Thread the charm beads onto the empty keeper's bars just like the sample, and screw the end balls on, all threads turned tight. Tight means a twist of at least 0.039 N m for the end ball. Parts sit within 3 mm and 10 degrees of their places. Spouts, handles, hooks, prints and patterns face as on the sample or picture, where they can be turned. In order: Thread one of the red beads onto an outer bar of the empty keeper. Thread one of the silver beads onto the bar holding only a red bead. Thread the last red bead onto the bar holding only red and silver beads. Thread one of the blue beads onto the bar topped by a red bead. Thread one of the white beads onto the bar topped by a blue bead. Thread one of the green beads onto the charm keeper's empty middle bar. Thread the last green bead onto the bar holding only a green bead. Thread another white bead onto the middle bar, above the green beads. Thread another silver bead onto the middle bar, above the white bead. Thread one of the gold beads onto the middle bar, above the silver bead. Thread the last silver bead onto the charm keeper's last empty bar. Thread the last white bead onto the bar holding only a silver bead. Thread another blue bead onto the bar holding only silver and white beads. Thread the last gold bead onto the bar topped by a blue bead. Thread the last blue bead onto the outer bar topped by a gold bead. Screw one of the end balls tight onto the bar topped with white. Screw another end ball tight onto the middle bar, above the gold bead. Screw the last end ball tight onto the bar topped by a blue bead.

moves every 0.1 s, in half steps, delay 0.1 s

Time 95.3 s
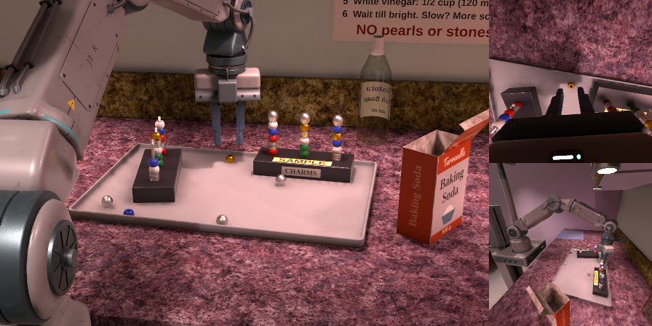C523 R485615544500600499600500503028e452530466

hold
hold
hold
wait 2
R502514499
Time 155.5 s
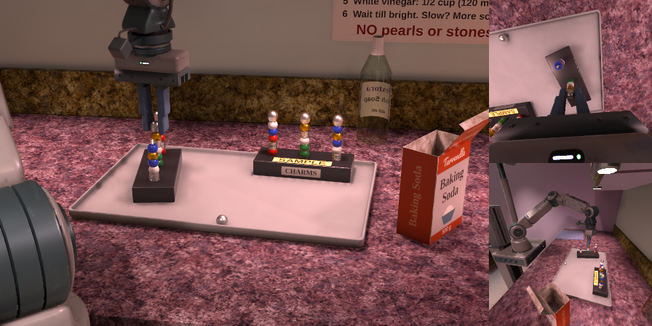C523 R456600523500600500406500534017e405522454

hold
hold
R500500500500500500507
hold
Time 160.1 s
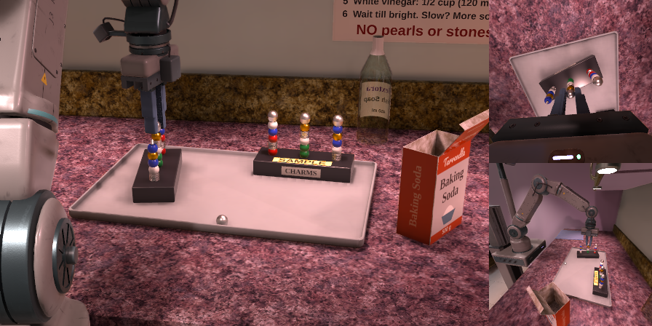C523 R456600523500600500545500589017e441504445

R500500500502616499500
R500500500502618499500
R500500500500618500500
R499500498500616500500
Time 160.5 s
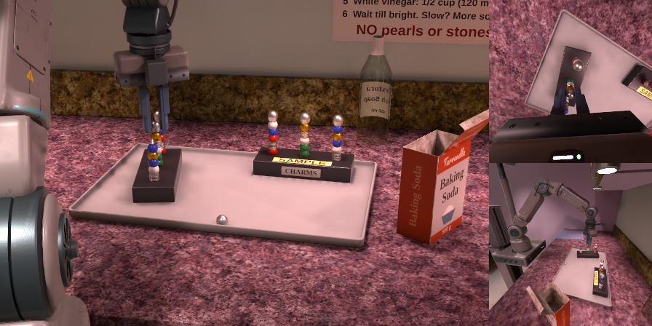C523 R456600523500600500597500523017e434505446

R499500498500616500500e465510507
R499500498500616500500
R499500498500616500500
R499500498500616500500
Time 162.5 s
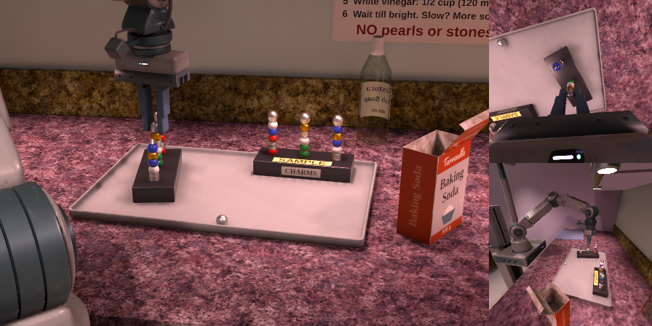C523 R456600523500600500407500538017e404523454

hold
R500500500500500500508
hold
hold
hold
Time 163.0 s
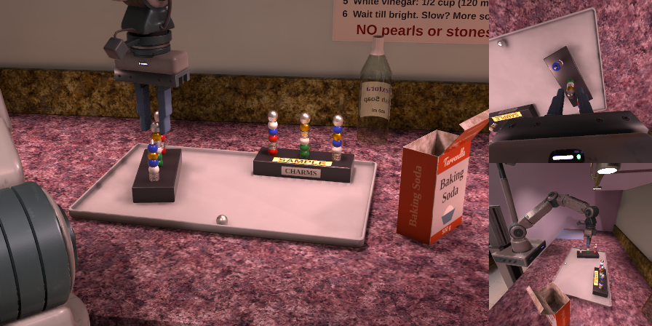C523 R456600523500600500407500538025e404524455

R502500499500492500500
R502500499500460500500
R502498499500426500500
R499498498500404500500
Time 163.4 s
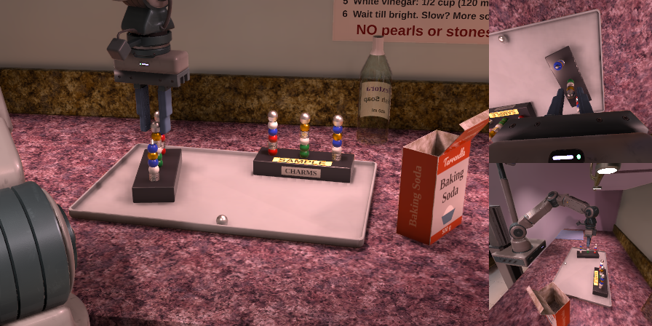C523 R456600523500600500403500526025e405522454

R499500498500396500500
R500500500500394500500e525476492
R501498502500392500500
R500500500500392500500
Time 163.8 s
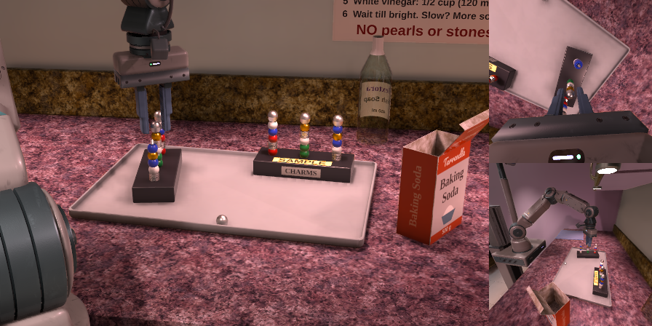C523 R456600523500600500412500453025e411517452

R502500499498392501500
R502498499498392501500
R500500500500392500500e527482491
R500500500500392500500
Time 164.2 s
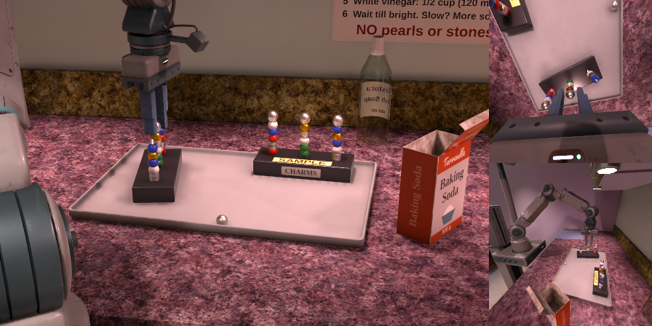C523 R456600523500600500474500403025e418512450

R500500500500392500500
R500500500501392502500
R500498500498392501500
R500498500500392500500e525492494
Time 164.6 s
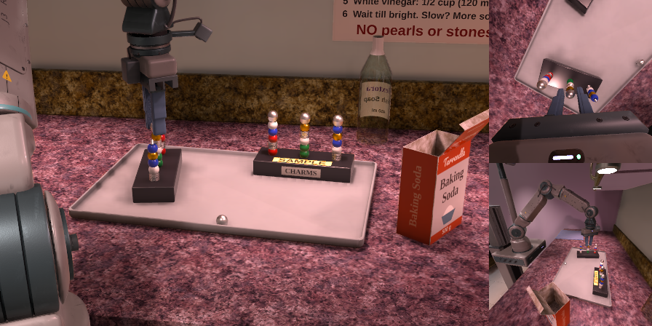C523 R456600523500600500552500415025e424508448

R500500500500394500500
R499500498500394500500
R500500500500392500500
R500500500500392500500
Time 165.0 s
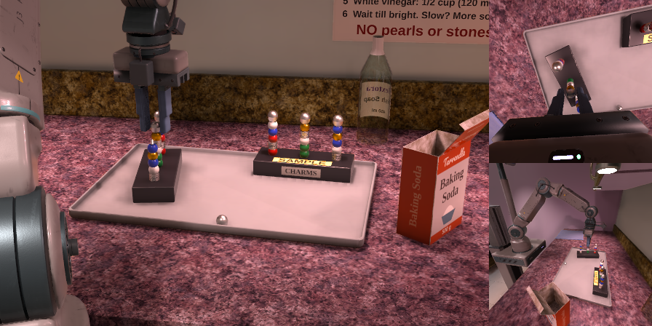C523 R456600523500600500598500479025e430506446

R500500500500392500500
R502500499498392501500
R502500499498392501500
R500500500500392500500e520496498
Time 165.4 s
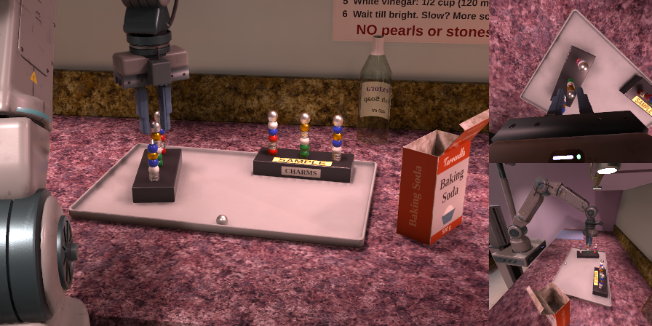C523 R456600523500600500582500557025e437504445

R498500501500396500500
R498500501500410500500
R503500501500430500500
R502500499500458500500
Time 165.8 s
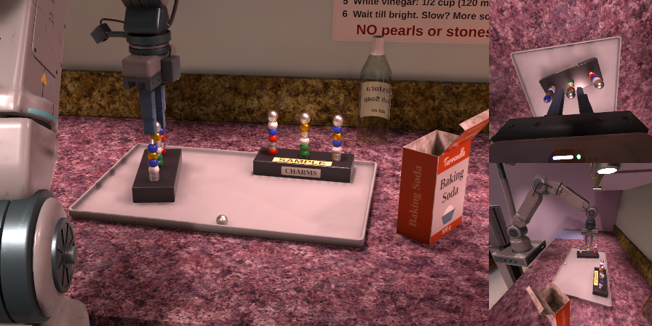C523 R456600523500600500521500598025e442504445

R499500498500480500497
R500500500500494500496
hold
R500500500
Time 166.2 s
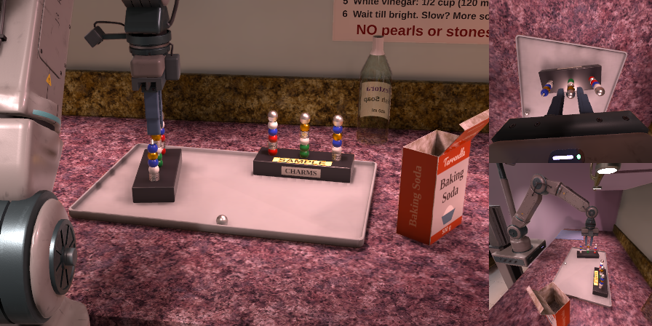C523 R456600523500600500500500600025e444504444

R500500500500500500500
R500500500500500500497
hold
R500500500500500500497
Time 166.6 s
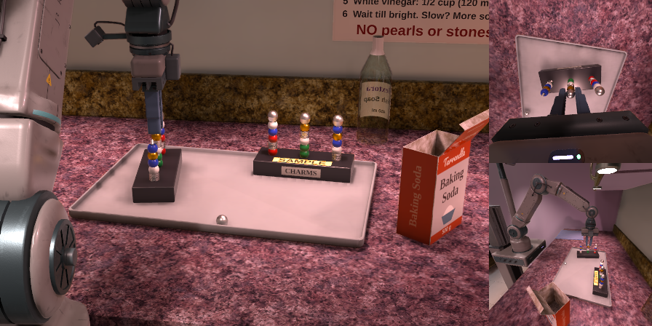C523 R456600523500600500500500600018e444504444

hold
hold
R500500500500504500500
R500500500500528500500
R500502500500556500500
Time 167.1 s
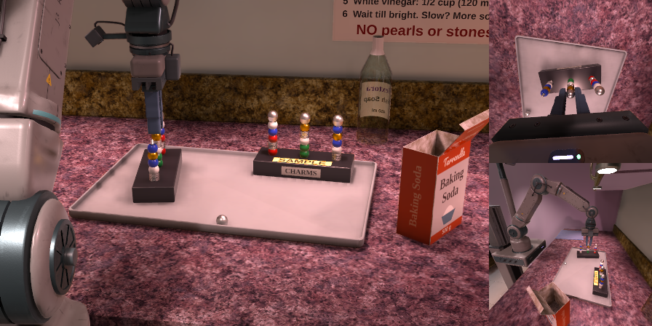C523 R456600523500600500504500600017e443504444

R500502500500584500500
R499502498500604500500
R499502498500614500500
R499502498500618500500e464506506
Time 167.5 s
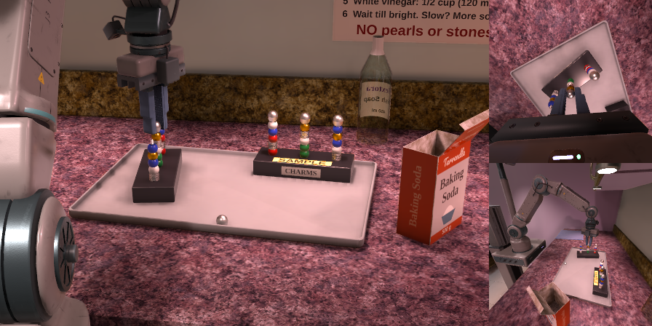C523 R456600523500600500565500576017e440504445

R500502500500618500500
R500502500499616498500
R500502500500616500500
R499502498500616500500
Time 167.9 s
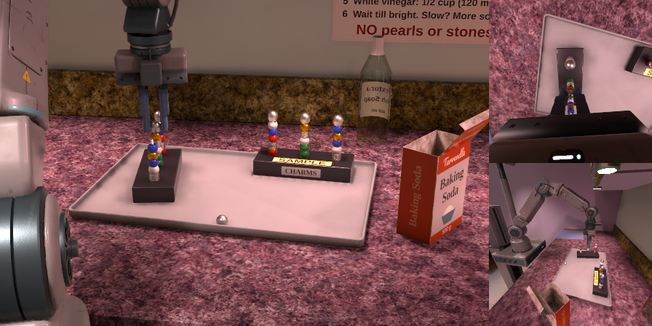C523 R456600523500600500600500498017e433505446

R499502498500618500500
R499502498500618500500e461514509
R499502498500616500500
R499502498499616498500
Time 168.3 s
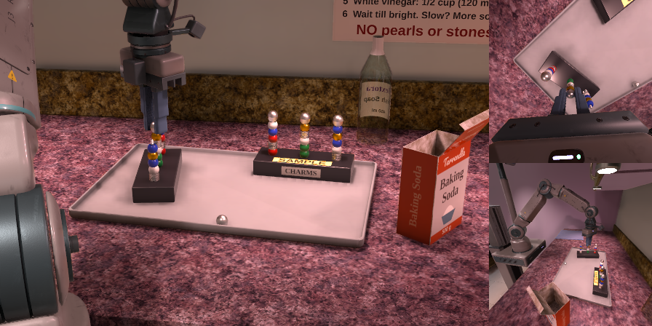C523 R456600523500600500562500422017e426507448

R499502498500616500500
R501502497500616500500
R500502500500618500500
R500502500500618500500e463526513
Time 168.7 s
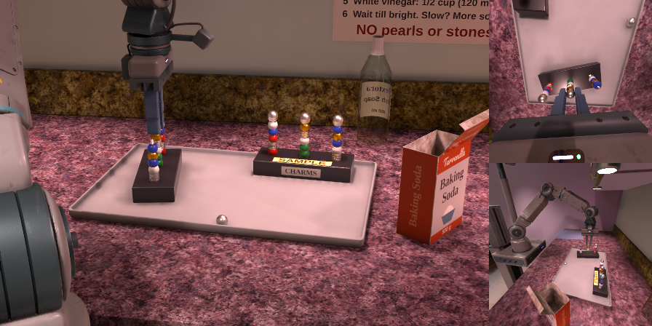C523 R456600523500600500480500402017e419511449

R499502498500616500500
R499502498500616500500
R499502498500616500500
R499502498498614501500e467532515
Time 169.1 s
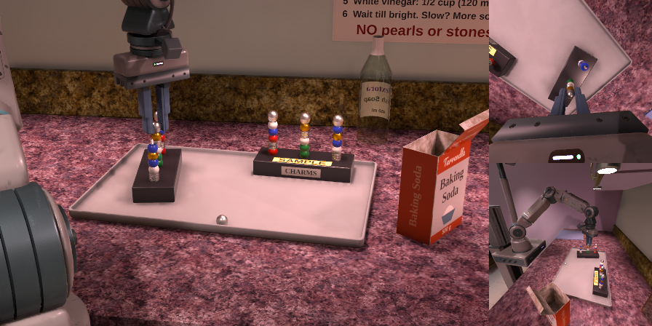C523 R456600523500600501412500453017e412516451

R499502498498600501500
R500502500499580498500
R502502499500556500496
R500502500500536500508
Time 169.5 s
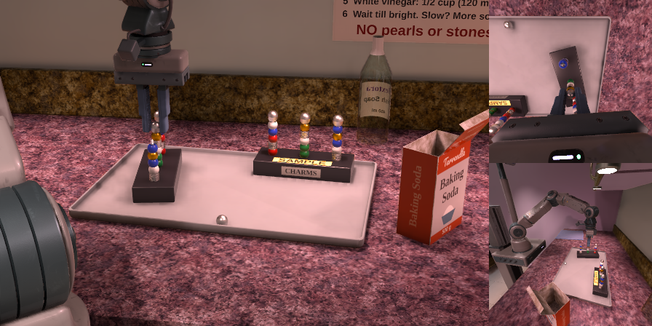C523 R456600523500600500402500519017e406522454

R499502498500518500500
hold
R500502500
hold
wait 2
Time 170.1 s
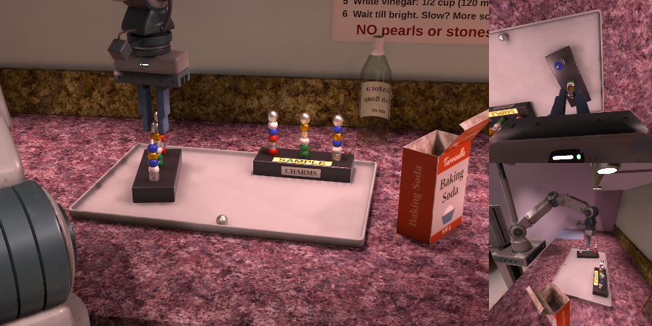C523 R456600523500600500405500530017e405523454

R500502500500502500492
R500502500500504500500
R500504500500508500500
R500504500500512500500
R500502500498510501500
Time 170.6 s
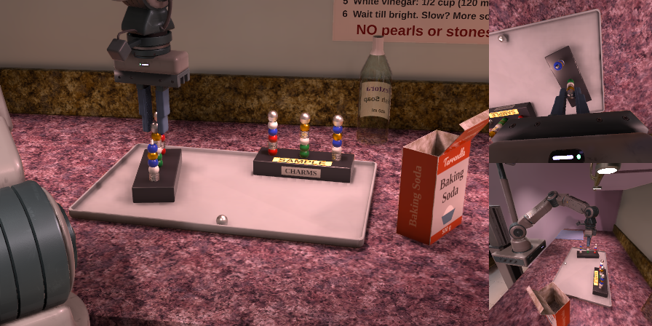C523 R456600523500600500406500533016e405523454

hold
hold
R500502500500502500512
hold
